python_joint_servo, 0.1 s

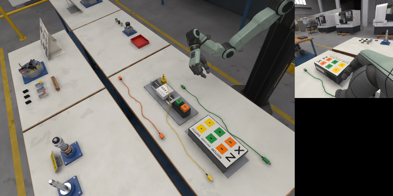R joints 7 43 90 59 -106 5, 673 148 1117, -32 59 -74, 83 55 7, 16, tips 19 31 148, 20 81 150, 8 52 90, -13 48 79. Torso joints 614. Base. Camera 1204 843 1955, -12 -62 -77, -93 34 -14
arm.servo_j([0.116, 0.750, 1.578, 1.027, -1.843, 0.089])
arm.gripper.move(0.016)
arm.move_thumb(0.019, 0.031, 0.148)
arm.move_index(0.020, 0.081, 0.150)
arm.move_middle(0.008, 0.052, 0.090)
arm.move_ring(-0.013, 0.048, 0.079)
torso.move(0.614)
base.move(0.000, 0.000, 0.000)

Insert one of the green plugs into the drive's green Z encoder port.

arm.servo_j([0.117, 0.753, 1.568, 1.027, -1.840, 0.085])
arm.move_index(0.020, 0.080, 0.150)
arm.move_middle(0.008, 0.053, 0.090)
base.move(-0.031, -0.001, 0.058)
